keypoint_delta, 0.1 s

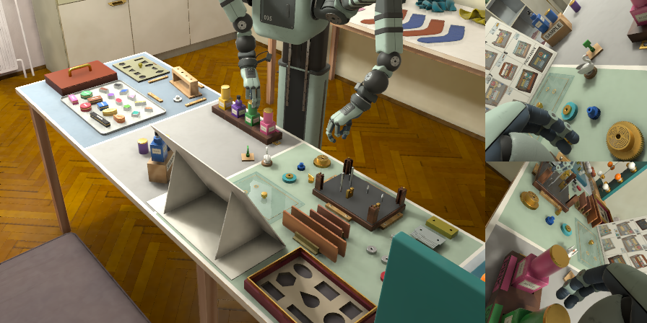R 40 833 1619, -1 100 -3, 17 -3 -98, 43, tips 13 11 105, 20 67 106, 6 67 105, -8 34 55. L 298 830 1379, 0 100 1, 94 -1 33, 25, tips 13 -20 104, 20 -59 106, 5 -58 105, -8 -34 55. Base. Camera 942, 0 56 83, 100 0 0

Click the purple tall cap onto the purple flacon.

R488480496501499504500499495t500500500i500500500m500500500r500500500 L500500500496500499504500502t500500500i501500500r500500500 B500500500
